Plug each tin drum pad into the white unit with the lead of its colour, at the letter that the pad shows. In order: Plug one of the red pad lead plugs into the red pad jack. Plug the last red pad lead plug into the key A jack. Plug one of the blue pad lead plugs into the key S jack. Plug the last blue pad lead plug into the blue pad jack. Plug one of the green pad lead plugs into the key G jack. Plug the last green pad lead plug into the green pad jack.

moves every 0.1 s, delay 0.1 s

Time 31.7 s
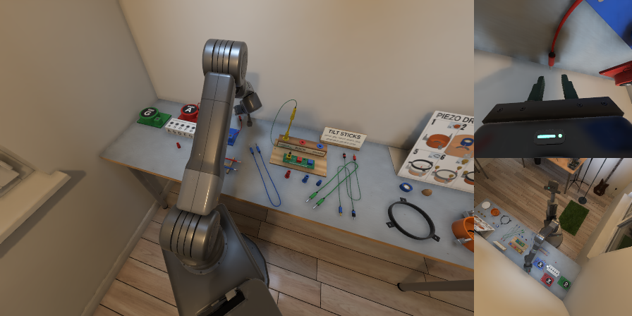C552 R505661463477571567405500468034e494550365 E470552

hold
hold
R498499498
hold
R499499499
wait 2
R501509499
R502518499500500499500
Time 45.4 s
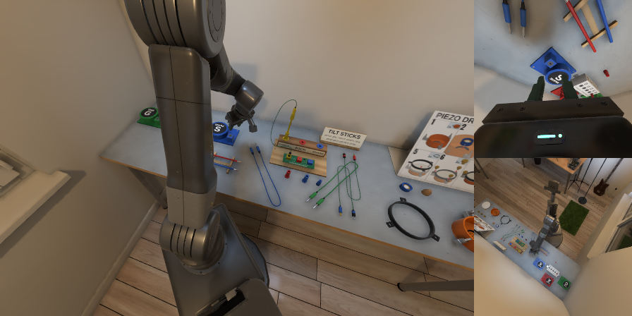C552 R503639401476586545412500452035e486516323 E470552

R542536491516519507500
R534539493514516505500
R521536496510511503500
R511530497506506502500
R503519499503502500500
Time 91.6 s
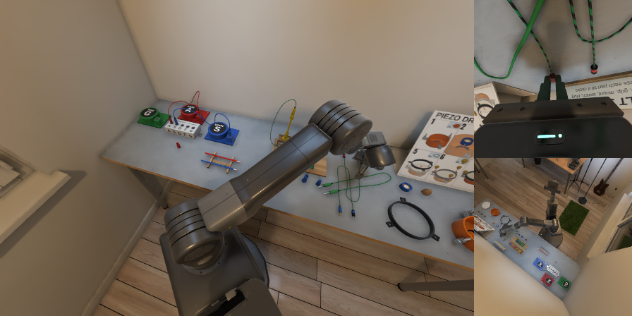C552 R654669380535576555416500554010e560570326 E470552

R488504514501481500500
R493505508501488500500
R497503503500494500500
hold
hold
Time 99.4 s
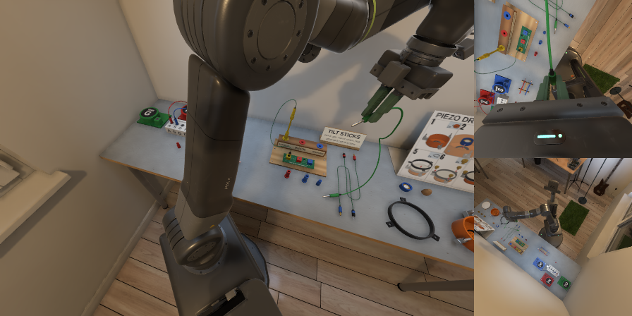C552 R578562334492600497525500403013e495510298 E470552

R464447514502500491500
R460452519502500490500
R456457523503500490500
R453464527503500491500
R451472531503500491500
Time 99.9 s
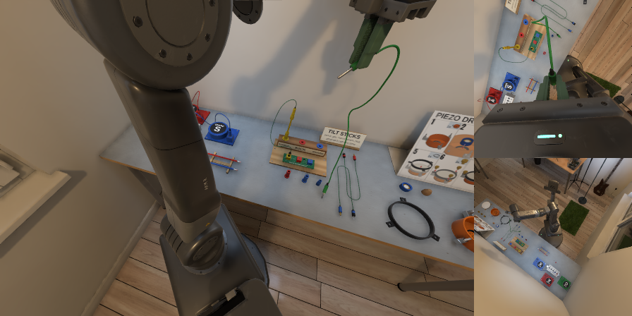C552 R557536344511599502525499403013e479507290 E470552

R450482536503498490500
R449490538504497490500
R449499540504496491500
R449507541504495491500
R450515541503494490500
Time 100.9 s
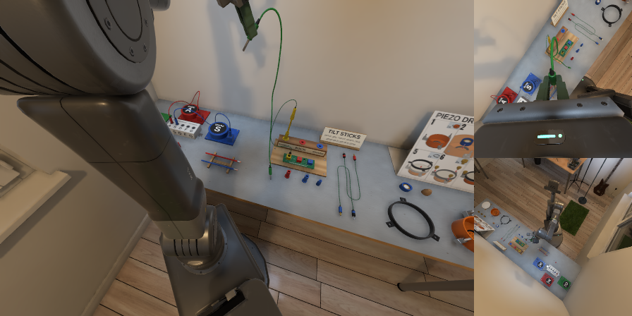C552 R506542385544588518539499408013e472506285 E470552

R460541534505493492500
R460542533505492492500
R461545531505492492500
R463547530505493492500
R464549528505493492500
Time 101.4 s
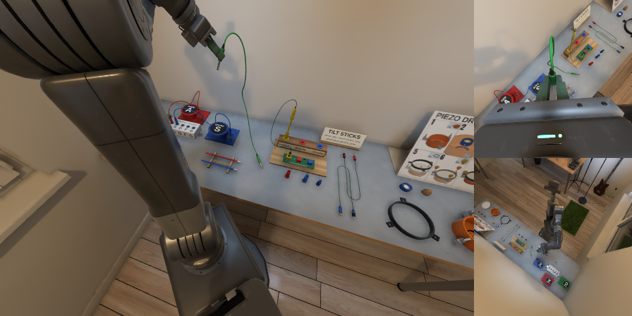C552 R484564402554578532551500414013e467507296 E470552

R465550526505493493500
R466551525505493493500
R467553523505493493500
R468554522504494494500
R469555520504494494500
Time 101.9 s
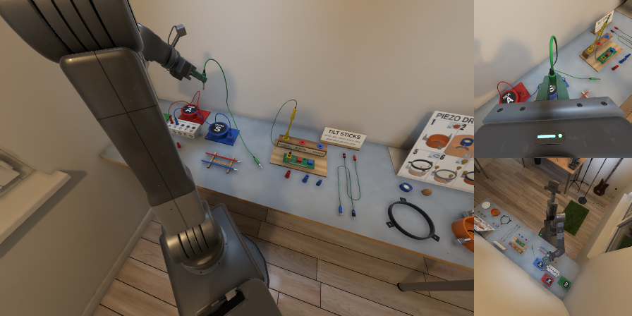C552 R466591416560566545561500421013e456513314 E470552

R470556518505494495500
R471556516505495495500
R473557515505496495500
R474558514504497495500
R476559511504498496500
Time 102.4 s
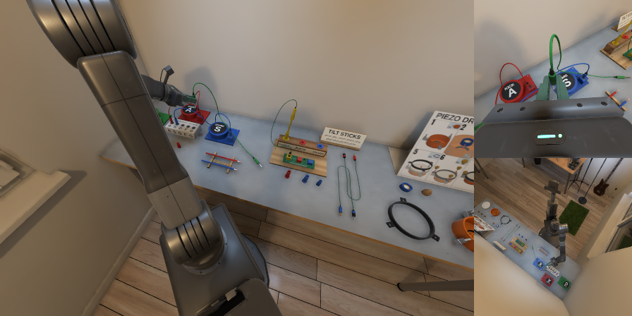C552 R450621426562555556567500426013e440527336 E470552

R479557508504499497500
R484548505
R490536503501500499500
R496522501
R499511499
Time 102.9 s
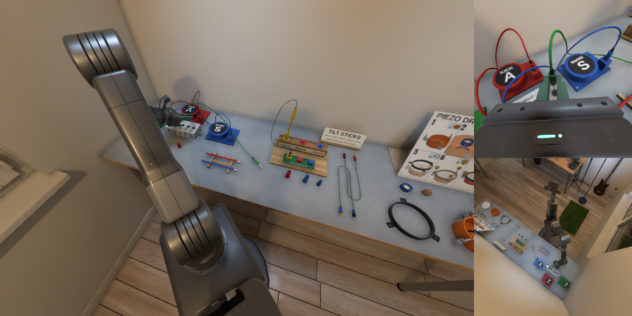C552 R441646429564550559568500427013e429543350 E470552

hold
R501500499
hold
hold
hold
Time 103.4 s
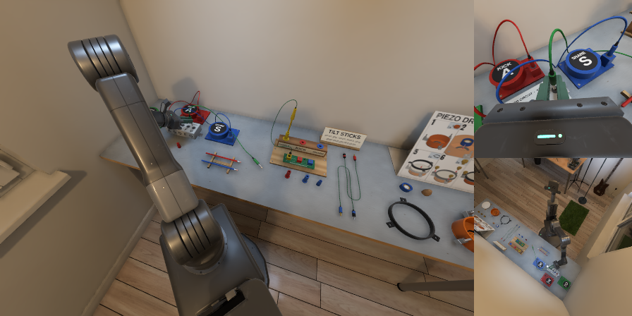C552 R441648429564550559568500427013e429544350 E470552

hold
R502499499
hold
R502499498
hold
hold
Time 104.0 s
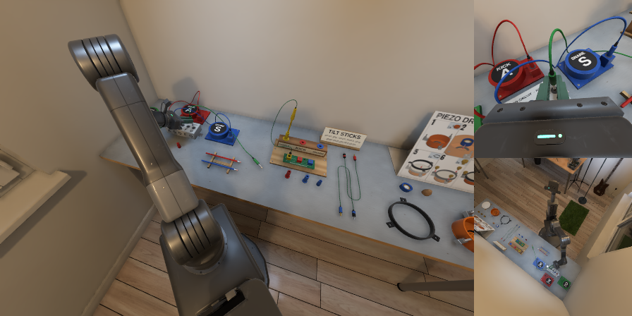C552 R441648429564550559568500427013e429544350 E470552

R500499500
R501501500
R502505499
R502509499
R501510499
R501510499
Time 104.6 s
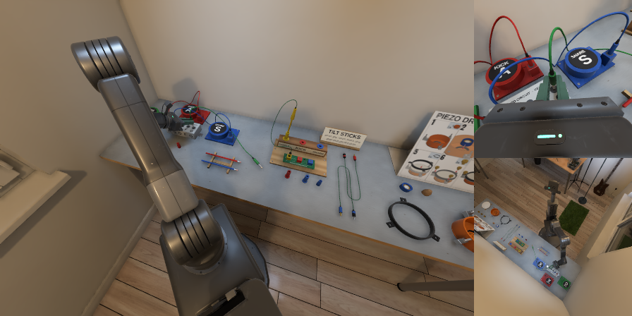C552 R442652429564550559568500427013e428546352 E470552

R501511499
R501513499
R501515499
R501516499
R501517499
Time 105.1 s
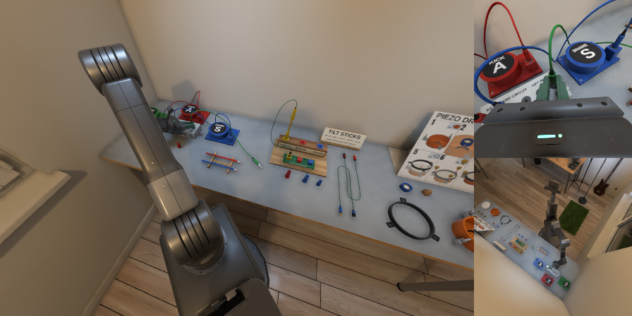C552 R442658430564549559568500427013e427551356 E470552

R501515499
hold
R501507498
R501501498
R501498498
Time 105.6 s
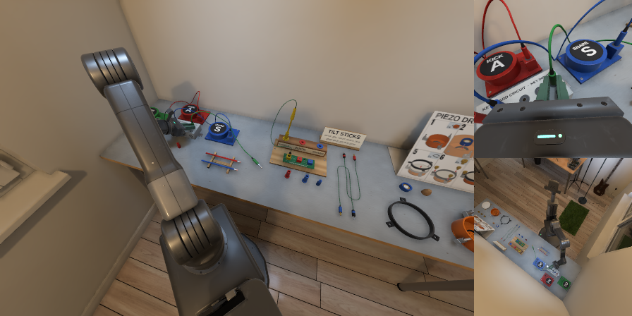C552 R442659429564549559568500427013e426552356 E470552

hold
hold
hold
R500499499500500500500
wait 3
R500499499500500500512
hold
hold
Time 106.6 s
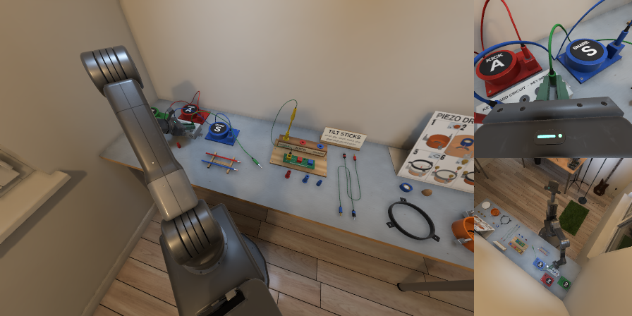C552 R442659429563550559568500427013e427551356 E470552

hold
hold
R501499499
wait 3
R493493492
R485484484499500500510
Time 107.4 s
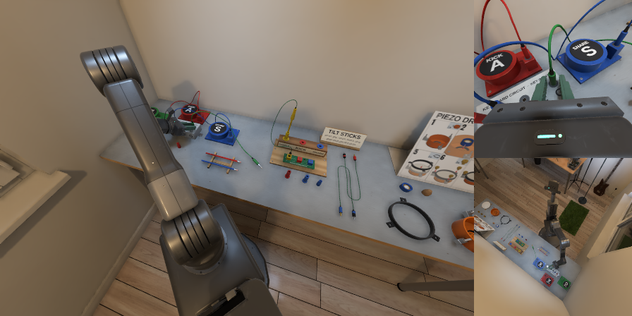C552 R442659429564550559568500427025e426550354 E470552

R479470475499499501500
R479458469498498502500
R491451467494493506500
R506451468489489510500
R524455471486486512500
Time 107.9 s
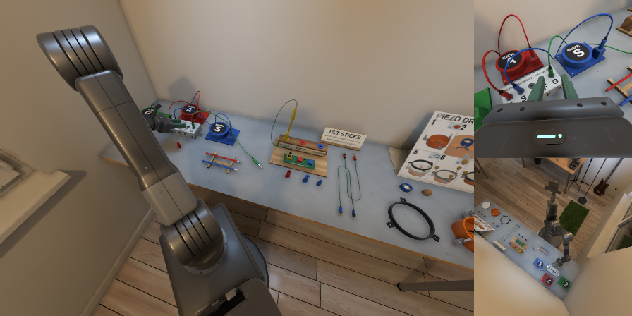C552 R434639415556558560573500432035e433528333 E470552

R535463473484484512500
R540472477483483511500
R540480480484484509500
R536487484485487507500
R532491486486488506500
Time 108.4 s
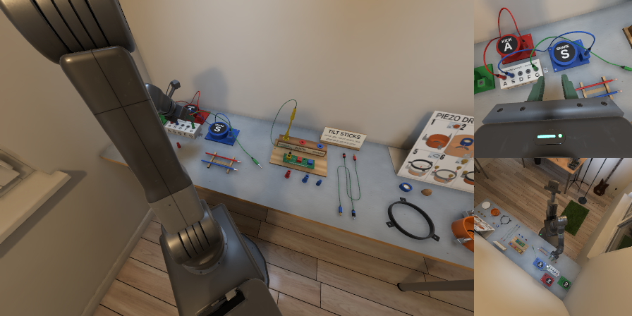C552 R452623402525582551590500456035e459511309 E470552

R529494488487488505500
R530496488487489504500
R532498488485488503500
R535499487483486503500
R542502484480483502500
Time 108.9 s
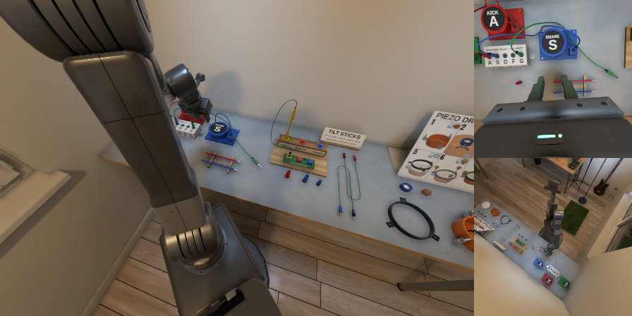C552 R469621396508594532597500477035e467509305 E470552

R549505481476480502500
R555510480473478501500
R558515480471476498500
R558522480471476495500
R556528481473478493500
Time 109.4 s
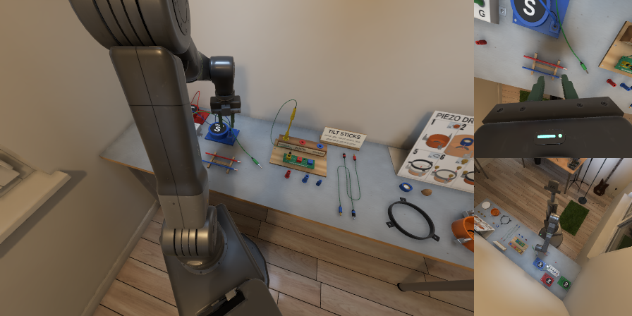C552 R497625386502599488599500516035e475515323 E470552

R553535482475479491500
R548541483477480490500
R539548486480481490500
R530552489483484490500
R518547493488488492500
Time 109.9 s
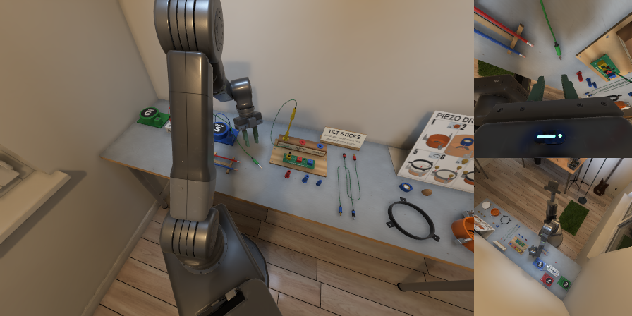C552 R521647378526585454587501550035e482532350 E470552

R508537497494493494500
R502522498498497497500
R500511498
hold
R500501499
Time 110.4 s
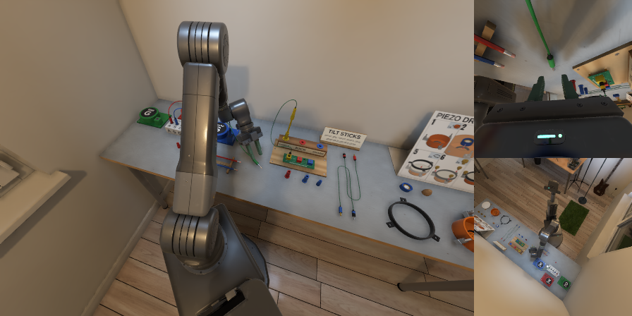C552 R525661377535578449582500557035e483540359 E470552

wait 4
R499499499
hold
hold
hold
R499510497500496500500
R499520496501493500500
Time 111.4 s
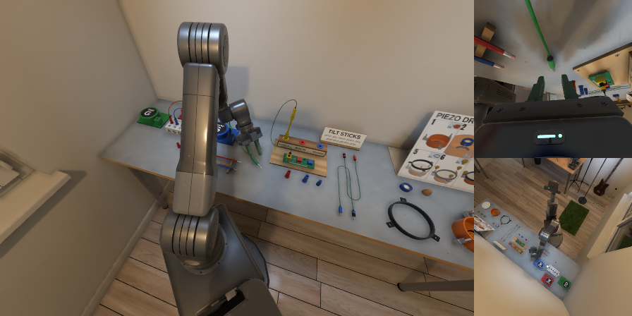C552 R525662377536579449582500558035e483540359 E470552

R499522496
R500517498
R500513499
R500508500
R500503499
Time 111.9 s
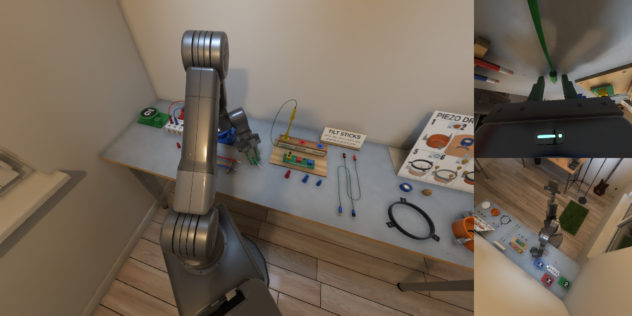C552 R525671376538579452578500562035e483545364 E470552

hold
R500501499500500500465
hold
hold
hold
hold
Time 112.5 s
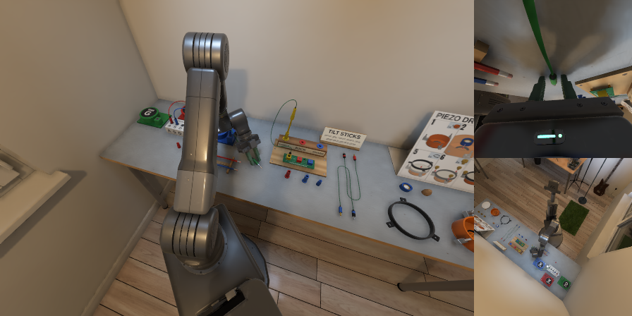C552 R525672376538579452578500562013e483546364 E470552

hold
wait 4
R499488499
R497474499501501501500
R494456501504504502500
R490445504506507504500
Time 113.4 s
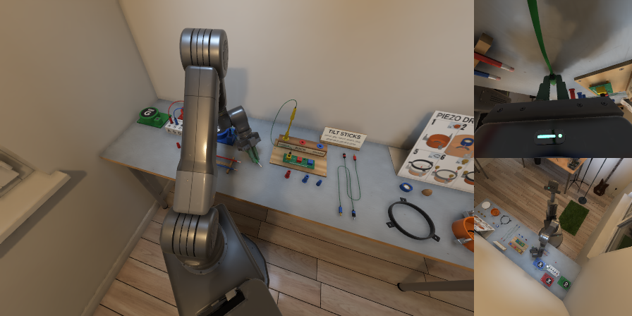C552 R524665376537580452579500561013e482538357 E470552

R484440507508508506500
R478441510509509507500
R472444513510510506500
R467448516511511506500
R462453518512512506500
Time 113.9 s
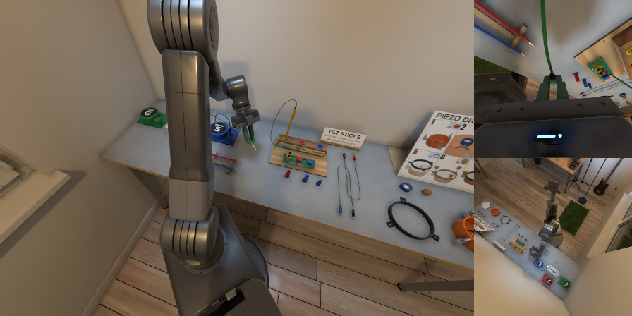C552 R513634382521590462588499547013e477521335 E470552

R459457520513512507500
R455462522514513506500
R452465523515513505500
R450470525516513505500
R448474526516514504500
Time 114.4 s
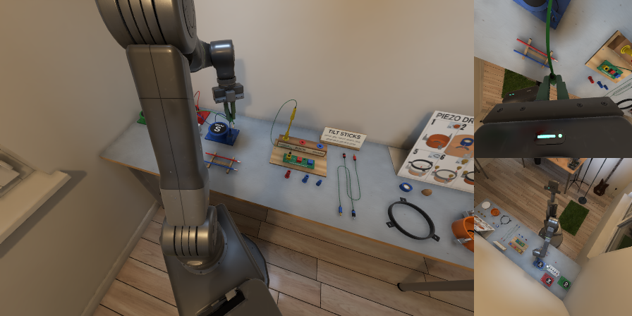C552 R489613394505599484597499526013e471514321 E470552

R447479527517514503500
R446483527517514503500
R445486528518514502500
R444490529518514500500
R443494529518514499500
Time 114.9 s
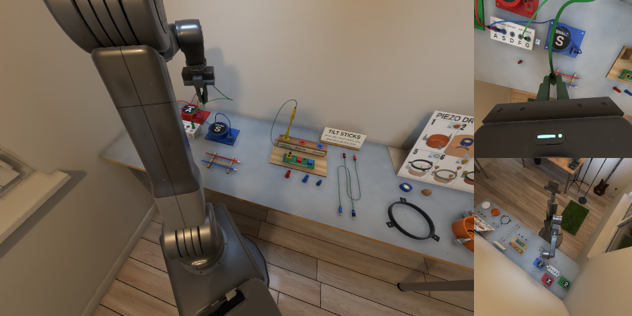C552 R461603409501599514600499500013e463512315 E470552

R443498529518514499500
R444502529517513498500
R444506529517513497500
R444510529517513497500
R445513528516512496500
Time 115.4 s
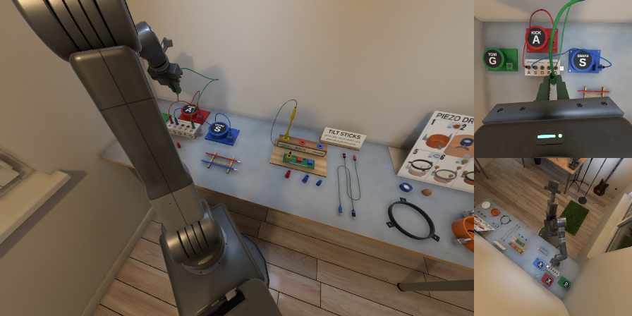C552 R431603425512590542596499474013e449517321 E470552

R447518527515511495500
R449522526514511495500
R451527525513511494500
R454532524512510494500
R458538522511509494500
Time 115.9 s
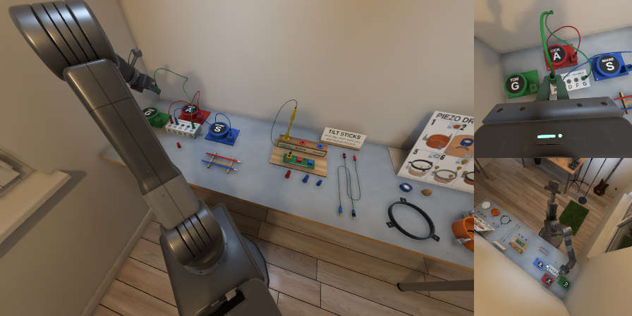C552 R403615439531575558588499453013e426534337 E470552

R463543519511508494500
R470548515510508495500
R477551511508507496500
R487545507504504497500
R494535503
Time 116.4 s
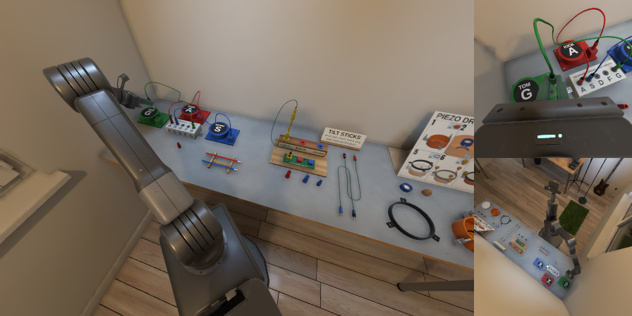C552 R386640448547562563580500440013e407561348 E470552

R499520501
R501511500
hold
hold
R501499499
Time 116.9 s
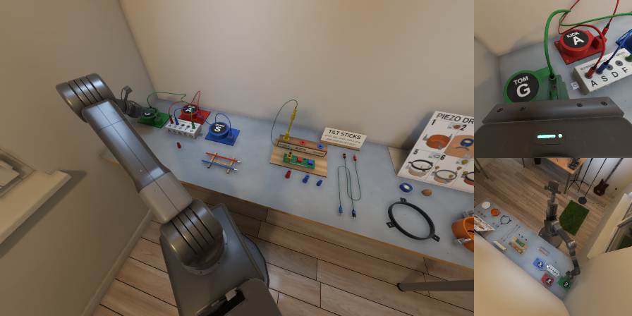C552 R385648449548561563580499440013e406565350 E470552

hold
hold
hold
hold
R502499500
hold
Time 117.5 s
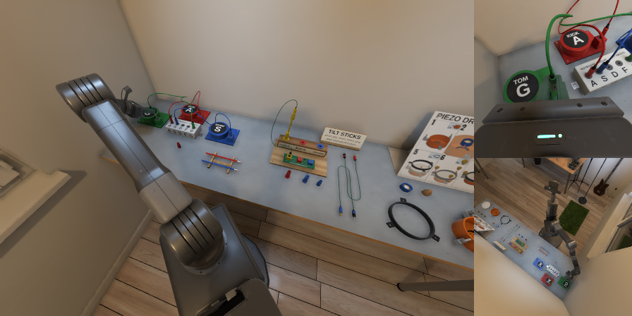C552 R385648448548561563580499440013e406565350 E470552

hold
hold
R501497500499500502500
R502495500497500504500
R503496500495500505500
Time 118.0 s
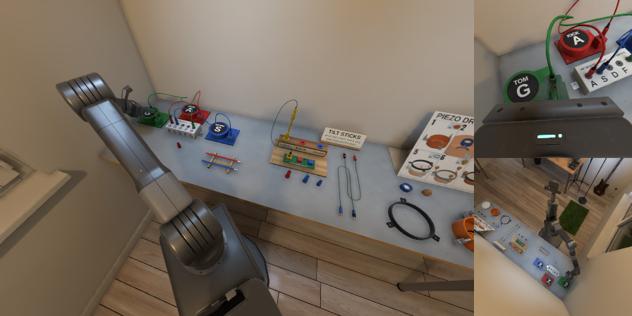C552 R386647449546564562580500440013e407564350 E470552

R502499500495500504500
R501501500496500503500
R501501500
R501500500499500501500
hold
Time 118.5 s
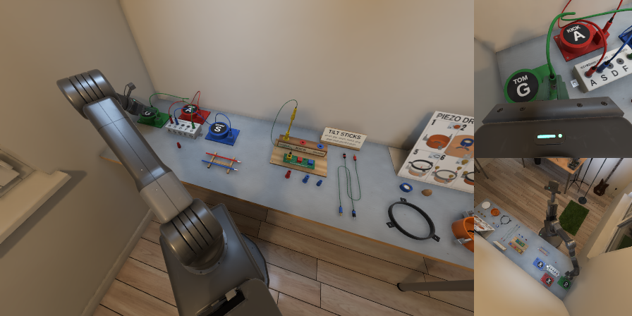C552 R386648449543570558580500440013e408563350 E470552

hold
hold
hold
R501504499
R501508499
R501510499
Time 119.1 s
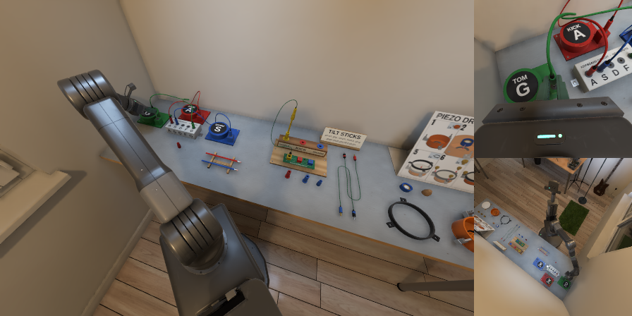C552 R386650449543570558580500440013e408564351 E470552

R501509499
R501511499
R501513499
R501514499
R501516499
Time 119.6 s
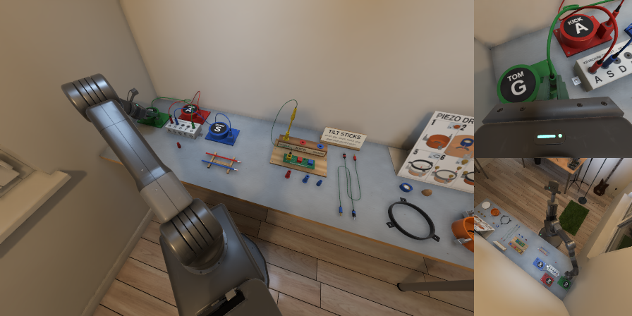C552 R386656449543569558580501440013e407567352 E470552

R501517499
R501519499
R501516499
R501509499
R501504499
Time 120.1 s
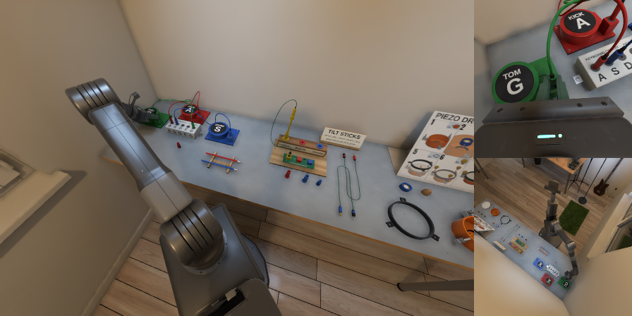C552 R386659450543568559580501440013e405570354 E470552

R501499499
R501498499
hold
hold
R500497498500500500512
hold
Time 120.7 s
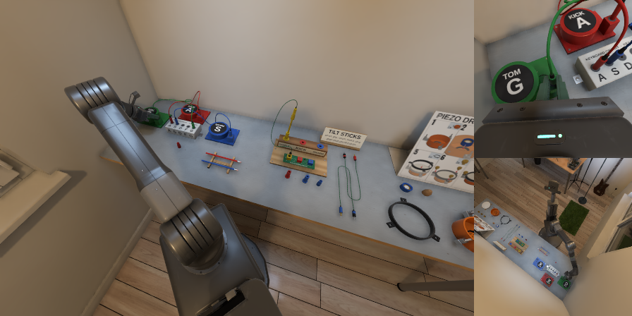C552 R386659449543569558580500440013e406569353 E470552

hold
hold
hold
R501500500
hold
